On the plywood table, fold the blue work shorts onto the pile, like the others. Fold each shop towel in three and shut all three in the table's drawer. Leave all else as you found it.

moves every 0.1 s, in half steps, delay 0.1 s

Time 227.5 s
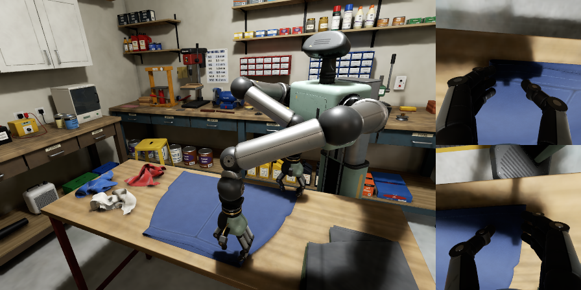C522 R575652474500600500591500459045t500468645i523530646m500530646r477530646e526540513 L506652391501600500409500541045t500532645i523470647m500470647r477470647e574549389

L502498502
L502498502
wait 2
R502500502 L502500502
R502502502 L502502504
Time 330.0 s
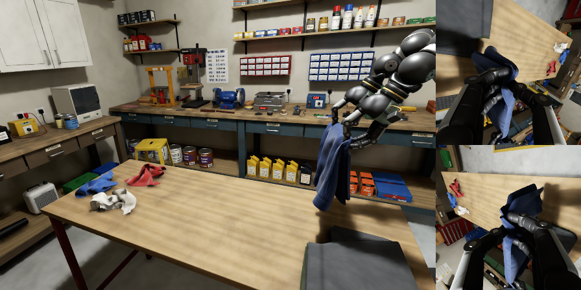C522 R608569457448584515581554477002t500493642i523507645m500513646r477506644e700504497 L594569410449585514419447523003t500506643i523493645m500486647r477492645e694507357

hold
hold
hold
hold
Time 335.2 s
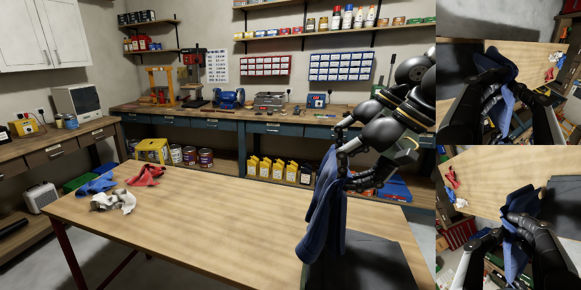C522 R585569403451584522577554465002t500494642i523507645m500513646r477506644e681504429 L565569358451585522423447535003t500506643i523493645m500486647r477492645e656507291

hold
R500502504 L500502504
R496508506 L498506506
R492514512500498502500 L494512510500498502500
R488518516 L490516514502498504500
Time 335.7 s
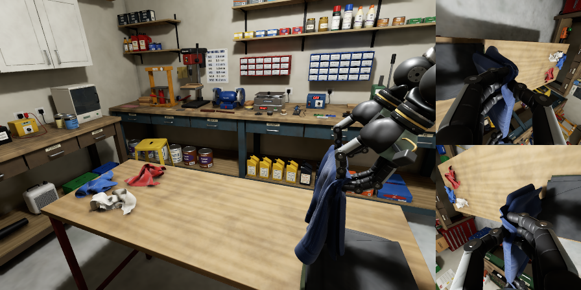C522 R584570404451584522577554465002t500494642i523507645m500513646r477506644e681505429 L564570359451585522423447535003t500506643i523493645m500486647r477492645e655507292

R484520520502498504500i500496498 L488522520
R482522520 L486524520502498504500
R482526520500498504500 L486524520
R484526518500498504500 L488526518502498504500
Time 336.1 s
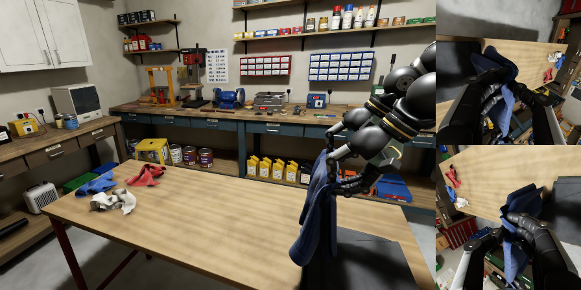C522 R580575407449583522576555467002t500494642i523507645m500513646r477506644e679508432 L561575362449583522424445533003t500506643i523493645m500486647r477492645e652510295

R488526516502498504500t500510496 L490526514
R490528512 L492528510
R490530506500498502500 L492530506500498502500
R492534504500498502500t500510495m500489496r500497499 L492534506502498504500
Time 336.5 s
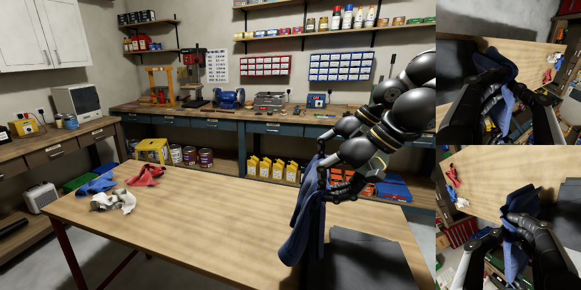C522 R576581411447582522576557468002t500494642i523507645m500514647r477506644e677511434 L558581365448582522424443532003t500506643i523493645m500486647r477492645e649514297

R496536504 L494534506
R498538504500500502500 L496536502
R498536504 L498536502500502502500
R500534502500500502500 L502534502
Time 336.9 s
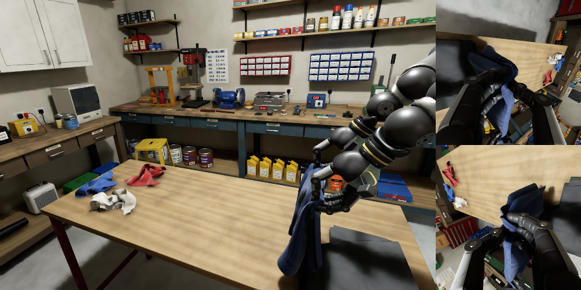C522 R574590411446582522575558469002t500494642i523507645m500514647r477506644e674515435 L555589366446581522425442531003t500506643i523493645m500486647r477492645e647518297

R508532498 L508532500500500502500
R516528496500500502500 L514528496
R522524492 L522524490502500502500
R528526490502500502500e498504498 L528524488e500504482
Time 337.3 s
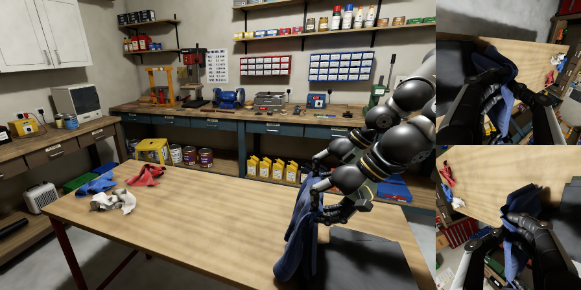C522 R575597411446581522575559469002t500494642i523507645m500514647r477506644e673518437 L556597366445581522425441531003t500506643i523493645m500486647r477492645e645521296

R534524487502500502500 L534524485e502502482
R536522485 L534522485500500502500e498514474
R534522485 L534522485e493526468
R532524485500500502500r500497499 L532524485e494524472
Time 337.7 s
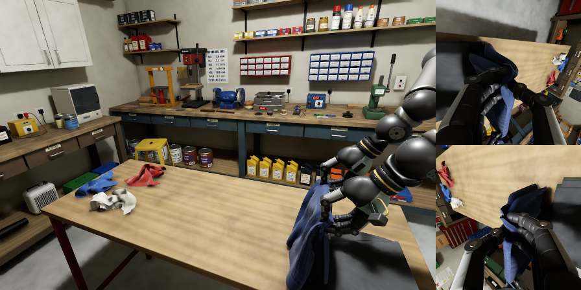C522 R581603409445580523574560470002t500494642i523507645m500514647r477506644e673518438 L562603363444580523426440531003t500506643i523493645m500486647r477492645e646522290

R532524487 L530522486e498514478
R532522487 L530520488500500502500e500510482
R532520489m500488496 L532520487e502508482
R532520487t500511495 L532520487
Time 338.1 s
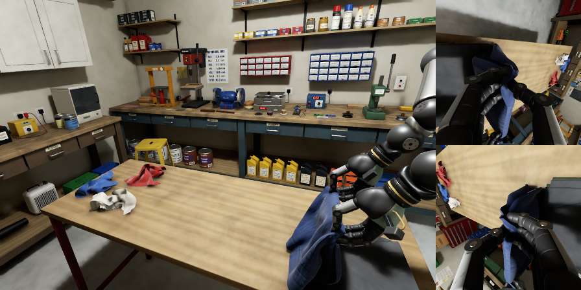C522 R587608405444580523574561470002t500494642i523507645m500514647r477506644e673518438 L568608360444580523426440531003t500506643i523493645m500486647r477492645e646525284

R534520487 L532520487
R532520487500500502500 L532520487
R528516490i500495499 L530518488500500502500
R526514490r500496499 L526514490
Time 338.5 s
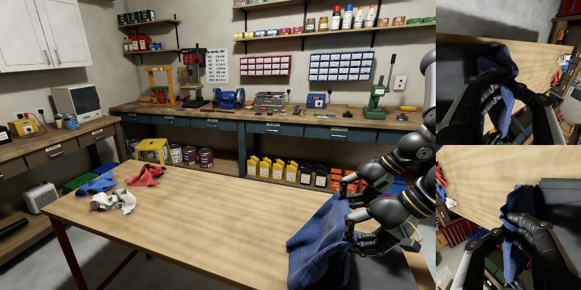C522 R594613403443579523573561470002t500494643i523507645m500514647r477506644e672519438 L575613357444579523427439530003t500506643i523493645m500486647r477492645e646527279

R522510494 L520510492
R516508496i500495498m500487496 L514506494
hold
Rt500512494
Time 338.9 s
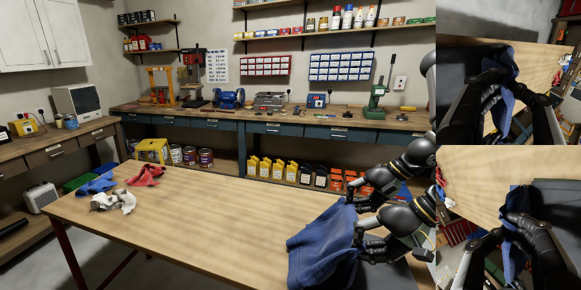C522 R598616401443579523573561470002t500494643i523506645m500514647r477505645e672520438 L579616355443579523427439530003t500506643i523493645m500486647r477492645e647528276

hold
Rr500496498
Ri500495498m500487495
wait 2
R508500500 L508500500
R512504496500500502500 L512504498502500502500
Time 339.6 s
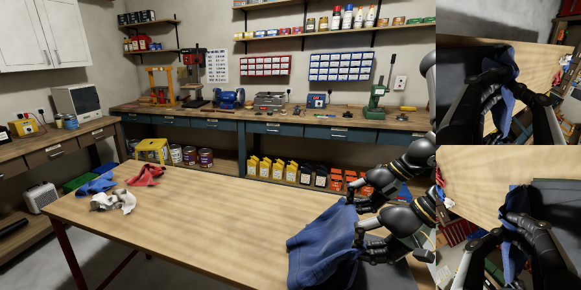C522 R598616401443579523573561470002t500494643i523506645m500514648r477504644e672520437 L579616355443579523427439531003t500506643i523493645m500486647r477492645e647528276

R518508494 L518508494
R524510492502500502500 L522510490
R528514490 L526512490
R530516488 L530514490500500502500e500524478
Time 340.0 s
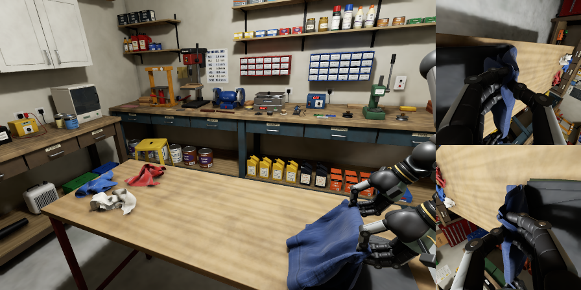C522 R601618400442578523573562470002t500494643i523506645m500514648r477504644e671521437 L582618354443578524428438530003t500506643i523493645m500486647r477492645e647529274

R530516488500502502500 L530516488e500530474
R532516485 L530518486502500502500e502522480
R532516485500500502500 L530516488
R530516488502500502500 L532516487500500502500
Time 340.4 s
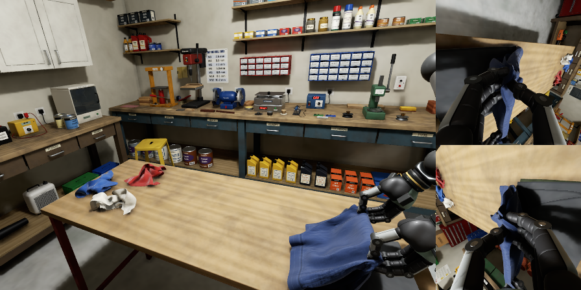C522 R607622397442578524572563470002t500494643i523506645m500514648r477504644e670522434 L588622351442578524428437529003t500506643i523493645m500486647r477492645e648533269

R530516490e494504478 L532516487500500502500
R530518490500500502500 L530518488
R530518490 L530518488500500502500
R532520489502500502500 L530518490
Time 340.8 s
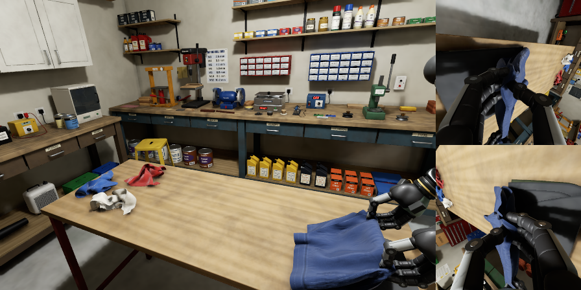C522 R612626394441577525571564471002t500494643i523506645m500514648r477504644e669523430 L594626348441577525429436529003t500506643i523493645m500486647r477492645e649535265

R530518490 L528518492502500502500e502526482
R530520488500500502500 L528518490e502538478
R528520490 L530520488500500502500e502534480
R528520490500500502500 L530520488500500502500
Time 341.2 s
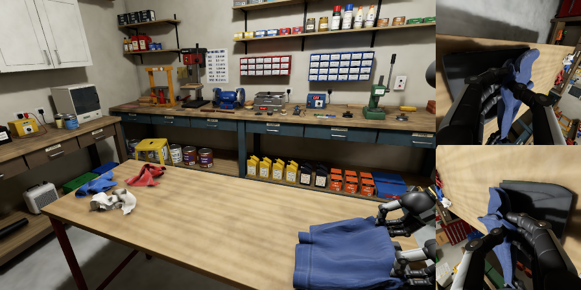C522 R618630391440576525570565471002t500494643i523505645m500514648r477504644e667525425 L600630346440576525430435529003t500506643i523493645m500486647r477492645e650540261

R530520490 L528520490502500502500
R530522490502500502500 L526520490
R528522492 L528522492500500502500
R526522490500500502500 L528522490500500504500e504528486
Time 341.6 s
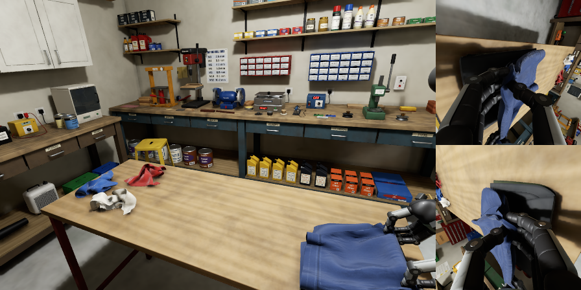C522 R624635389439575526569566472002t500494643i523505645m500514648r477504644e666528419 L605635343439575526430434528003t500506643i523494645m500486647r477492645e651545258

R526524492500500504500 L526522492502500504500e508540478
R526524490502500504500 L526522492502500504500e512540476
R524520490502500504500 L524522492502500504500
R522518494 L520518494
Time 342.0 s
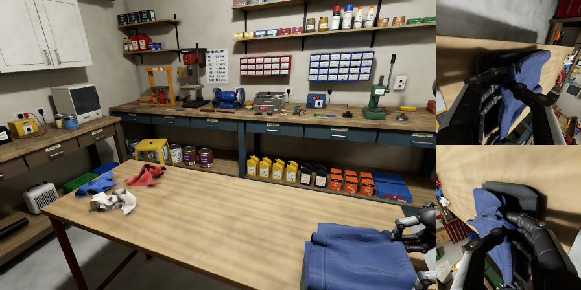C522 R629641386437573526568568472002t500494643i523505645m500514648r477504644e665533413 L610641341437573526432432527003t500506643i523494645m500486647r477492645e652552254

R518514496500500502500 L516514496500500502500
R512510498500500502500 L512508498500500502500
hold
hold
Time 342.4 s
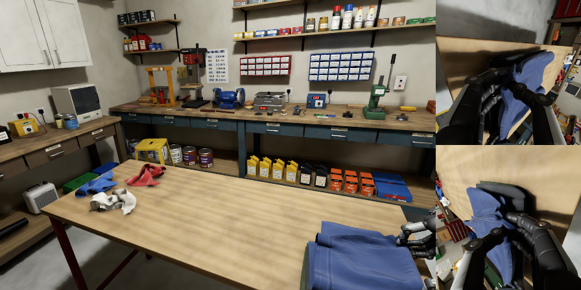C522 R632644385436572527567569473002t500494643i523505645m500514648r477503644e664536408 L613644340436572526433431527003t500506643i523494645m500486647r477492645e654555251

hold
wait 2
R506496500t500510495i500497499m500488496r500499500 L506496500t500490496i500503499m500510497r500504499
R510496500t500504498i500500499m500492497r500502501 L508494498t500497499i500499500m500507498r500501500e506512490
R512494498t500493501i500507501m500499498r500509502e506490486 L510492498t500508501i500492501m500500499r500494501e508512490
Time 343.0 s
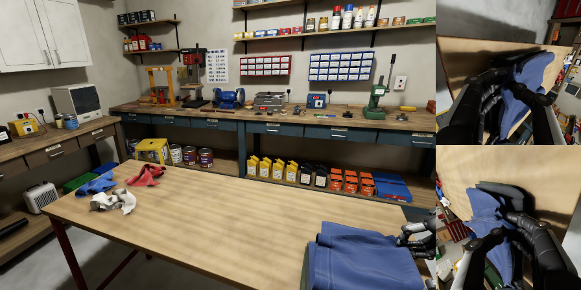C522 R632644385436572527566569473002t500494643i523506645m500514648r477503644e664536408 L614644339436572527433431527003t500506643i523494645m500486647r477492645e654556251

R512492498t500494502i500505501m500497499r500507502e510484480 L512492496t500507502i500495501m500502499r500497501e506502492
R510492498t500490502i500508502m500501499r500509502 L512492498t500510502i500492501m500498500r500494501
R510492500i500503501m500501500r500504501 L510492498i500497500m500499500r500498500
R510494498t500492501i500505501m500504500r500505501 L508492500t500507500i500495500m500496500r500495500
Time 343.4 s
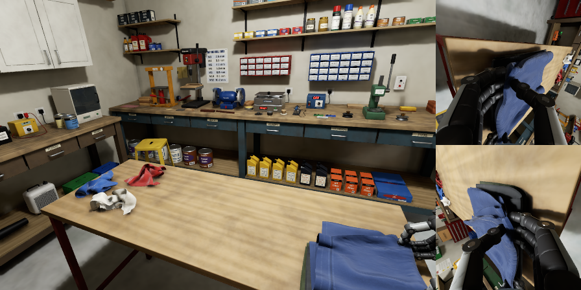C522 R634643384436572527566570473007t500487645i523511646m500512647r477511646e665533405 L615643338436572527433431527009t500513645i523487646m500487646r477487646e655557249

R510494498t500498500i500501500m500501500r500501500 L508492498t500502500i500499500m500499500r500499500
R510492498t500497500i500504500m500504500r500504500 L508492498t500503500i500496500m500496500r500496500
R510490498t500495500i500507500m500507500r500507500 L510492498t500506500i500494500m500493500r500493500
R516488494498500498500t500492500i500510500m500510500r500510500e510480490 L518488496498502498500t500509500i500490500m500490500r500490500
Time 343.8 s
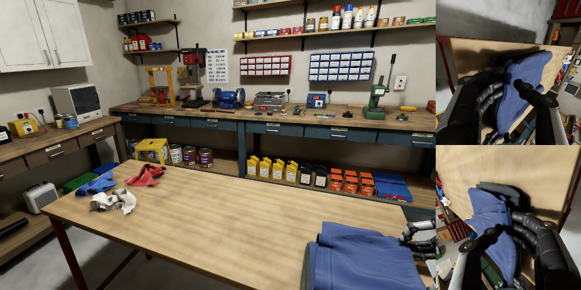C522 R636642383436572527567569473016t500482645i523515647m500515647r477515647e666533404 L617642338436572527433431527017t500518645i523484646m500484647r477484646e656556249

R522484492498500494500t500490500i500511500m500511500r500511500e518462488 L522484494496502494500t500510500i500490500m500490500r500490500
R524476492496500488500e514460512 L524478492494500488500
R522472494494500484500m500504500e507466542 L522470492492500484500
R516464498490502480500e507464566 L516462496490500480500m500499500
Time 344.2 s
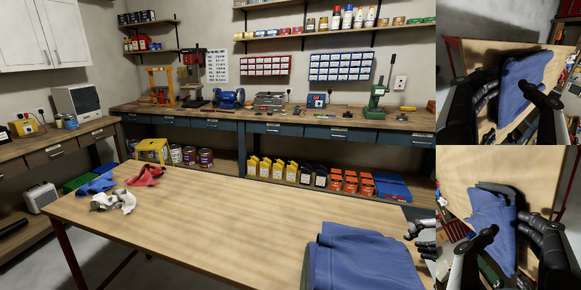C522 R640639381439575525570566472036t500473645i523526647m500527647r477526647e669526404 L621639336440575526430434529037t500528645i523473646m500473647r477473646e656552249

R510454500490500476500 L510454498488500476500
R500440502490500472500 L502440500486498472500
R492432504488500470500 L492430504486498470500
R480422510486500470500 L480422510486500470500e499436534
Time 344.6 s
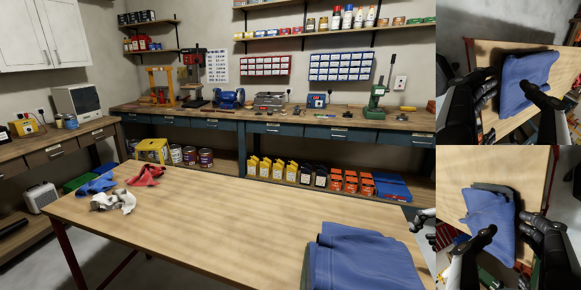C522 R642629381453586520580551467039t500471645i523528647m500528647r477528647e671518420 L623629335453586519420450533040t500530645i523472646m500472647r477472646e655540253

R470418514488500470500 L472418516488500470500e495440544
R464418519488500472500 L466418523488500470500e495432554
R460418519488500474500 L462418523488500472500e497428566
R462428521492500478500 L466426521490500478500e499438566
